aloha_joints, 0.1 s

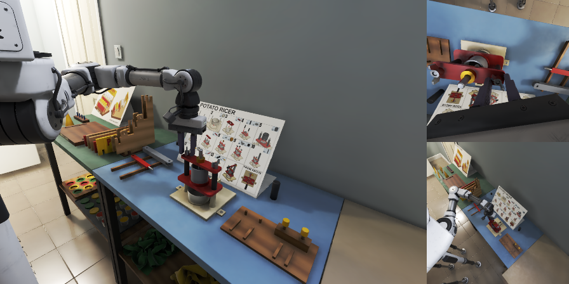R joints -42 95 84 129 -98 -92 84, 581 -143 170, 0 0 -100, -15 99 0, 28. Torso joints 643. Base. Camera 66 -458 456, 85 37 -38, 42 -91 6
[-0.735, 1.654, 1.461, 2.254, -1.705, -1.606, 1.469, 0.25, 0.643, 0.000, 0.000, 0.000]

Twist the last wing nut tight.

[-0.735, 1.653, 1.461, 2.254, -1.705, -1.607, 1.476, 0.26, 0.643, 0.000, 0.000, 0.000]
